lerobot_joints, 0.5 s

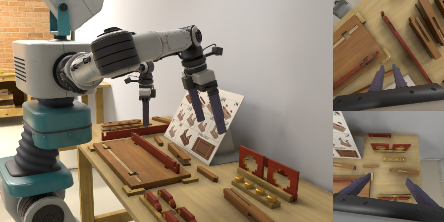R joints 39 106 -25 125 -83 81 -137, 366 -442 238, 30 -8 -95, -26 -97 0, 128. L joints 92 31 -98 93 -89 83 27, 482 129 92, 0 0 -100, 59 81 0, 30. Torso joints 337. Base. Camera -282 -1159 494, 55 80 -22, 83 -56 1
{"right_j1.pos": 39.0, "right_j2.pos": 106.2, "right_j3.pos": -25.2, "right_j4.pos": 125.1, "right_j5.pos": -83.2, "right_j6.pos": 81.2, "right_j7.pos": -137.4, "right_grip.pos": 100, "left_j1.pos": 91.8, "left_j2.pos": 30.9, "left_j3.pos": -97.9, "left_j4.pos": 93.4, "left_j5.pos": -88.8, "left_j6.pos": 82.9, "left_j7.pos": 26.5, "left_grip.pos": 23, "t1.pos": 337.0, "forward.pos": 0.0, "left.pos": 0.0, "turn_left.pos": 0.0}

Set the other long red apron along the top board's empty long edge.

{"right_j1.pos": 39.0, "right_j2.pos": 106.1, "right_j3.pos": -25.2, "right_j4.pos": 125.1, "right_j5.pos": -83.2, "right_j6.pos": 81.2, "right_j7.pos": -137.4, "right_grip.pos": 100, "left_j1.pos": 91.2, "left_j2.pos": 37.7, "left_j3.pos": -97.7, "left_j4.pos": 87.4, "left_j5.pos": -88.5, "left_j6.pos": 83.0, "left_j7.pos": 34.6, "left_grip.pos": 23, "t1.pos": 337.0, "forward.pos": 0.0, "left.pos": 0.0, "turn_left.pos": 0.0}
